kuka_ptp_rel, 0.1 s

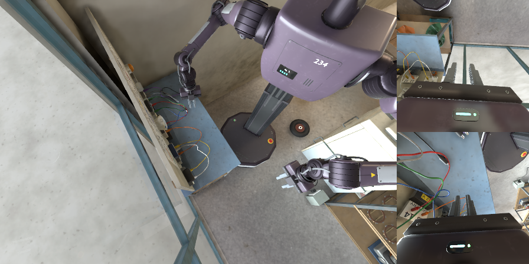R joints -48 39 29 112 -63 -22 23, 264 -380 142, 25 24 -94, -68 73 0, 13. L joints 63 66 -77 126 -70 -24 115, 406 197 284, 26 -14 -96, 48 88 0, 30. Torso joints 935. Base. Camera 632 -44 1125, -24 -21 -95, -56 83 -4

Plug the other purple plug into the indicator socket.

R: PTP_REL {A1 -1.18, A2 2.68, A3 -0.23, A4 -3.87, A5 -0.23, A6 2.26, A7 -7.53}
R: GRIP(12.8)
